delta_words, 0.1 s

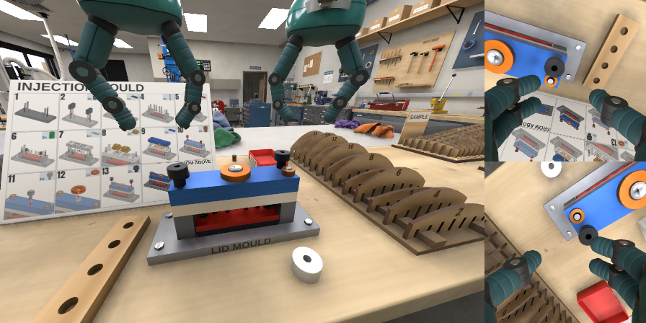R 101 19 258, -1 100 1, -95 -1 30, 45, tips 0 -31 145, 12 31 146, -12 30 147. L -107 21 208, 0 100 1, -90 0 -43, 45, tips 0 31 145, 12 -31 147, -12 -30 147. Base. Head 7 22. Camera 1079, 0 37 93, 100 0 0

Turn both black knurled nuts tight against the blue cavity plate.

R right 44 up 10 near 23 tipaway 0 open 1t500500499m500500500 L left 25 up 10 away 3 ccw 8 open 1t500500500i500500500m500500500 B500500500 E500500
